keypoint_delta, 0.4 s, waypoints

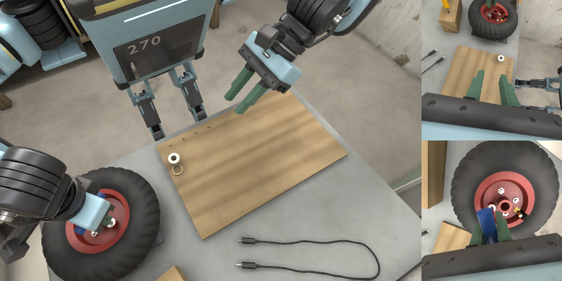R -237 482 99, 0 100 0, -94 0 34, 17. L 38 386 305, -59 74 -33, -49 0 87, 30. Base. Camera 620, -3 87 49, 100 3 0

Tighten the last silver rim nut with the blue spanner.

R500500500471500494529500507 L500500500
